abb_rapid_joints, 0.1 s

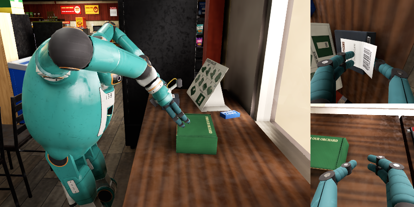R joints 93 81 -91 135 -129 61 -9, 459 -221 196, 62 7 -78, 13 -99 2, 24, tips 0 -21 145, 12 20 146, -12 20 147. L joints 92 115 -121 130 -128 32 -124, 343 463 94, 48 3 -88, -88 -5 -48, 35, tips 0 26 145, 12 -26 147, -12 -26 146. Torso joints 487. Base. Camera 428 -1026 527, -8 94 -32, 100 8 -1
T_ROB_R: MoveAbsJ [93.4,81.2,-91.0,135.4,-129.2,61.3,-8.6], vmax, fine, tool0;
T_ROB_R: g_MoveTo 24.2;
T_ROB_R: Set_thumb [0.0,-21.4,145.2];
T_ROB_R: Set_index [11.5,20.1,146.4];
T_ROB_R: Set_middle [-11.5,19.7,146.7];
T_ROB_L: MoveAbsJ [92.1,115.4,-121.4,129.7,-127.6,32.3,-123.7], vmax, fine, tool0;
T_ROB_L: g_MoveTo 35.1;
T_ROB_L: Set_thumb [0.0,26.0,145.1];
T_ROB_L: Set_index [11.5,-25.9,146.5];
T_ROB_L: Set_middle [-11.5,-26.3,146.4];
Set_torso [487.3];
Set_base [0.0,0.0,0.0];

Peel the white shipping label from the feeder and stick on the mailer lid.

T_ROB_R: g_MoveTo 24.5;
T_ROB_R: Set_thumb [0.0,-21.5,145.2];
T_ROB_R: Set_index [11.5,20.5,146.4];
T_ROB_R: Set_middle [-11.5,19.8,146.7];
T_ROB_L: MoveAbsJ [92.2,116.0,-121.0,130.1,-126.9,32.6,-124.5], vmax, fine, tool0;
T_ROB_L: g_MoveTo 27.4;
T_ROB_L: Set_thumb [0.0,22.1,145.1];
T_ROB_L: Set_index [11.5,-21.0,146.5];
T_ROB_L: Set_middle [-11.5,-22.0,146.4];
Set_base [0.1,0.0,0.0];
